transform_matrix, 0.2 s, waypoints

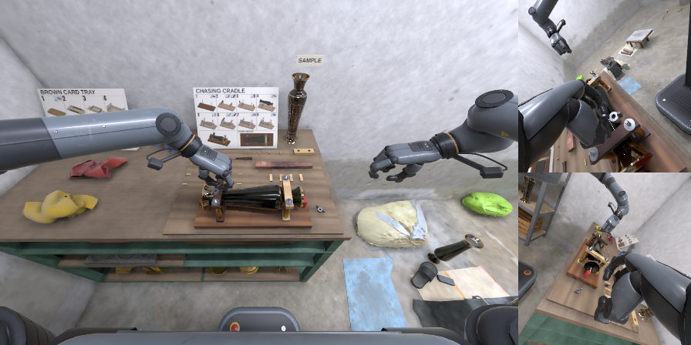R 462 -353 221, 5 23 -97, 17 96 24, 17, tips 17 23 107, 26 70 109, 6 44 75, -13 40 66. L 455 116 188, -1 0 -100, 11 99 -1, 0, tips 17 -37 107, 24 -52 108, 6 -45 64, -14 -42 56. Base. Head 0 47. Camera 130 -1 601, 68 0 -73, 0 -100 0
right matrix: -0.985 0.166 0.051 0.462 0.173 0.957 0.233 -0.353 -0.010 0.238 -0.971 0.221; gripper: 0.017; thumb: 0.017 0.023 0.107; index: 0.026 0.070 0.109; middle: 0.006 0.044 0.075; ring: -0.013 0.040 0.066
left matrix: -0.994 0.112 -0.008 0.455 0.112 0.994 -0.004 0.116 0.008 -0.005 -1.000 0.188; gripper: 0.000; thumb: 0.017 -0.037 0.107; index: 0.024 -0.052 0.108; middle: 0.006 -0.045 0.064; ring: -0.014 -0.042 0.056
base: 0.000 0.000 0.000
head: 0.001 0.821

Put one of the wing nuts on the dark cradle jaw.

right matrix: -0.985 0.166 0.051 0.462 0.173 0.957 0.233 -0.352 -0.011 0.238 -0.971 0.221; thumb: 0.017 0.023 0.108; middle: 0.006 0.044 0.074
left matrix: -0.994 0.112 -0.009 0.455 0.112 0.994 -0.004 0.115 0.008 -0.005 -1.000 0.179; thumb: 0.018 -0.042 0.105; index: 0.023 -0.047 0.106; ring: -0.013 -0.042 0.057
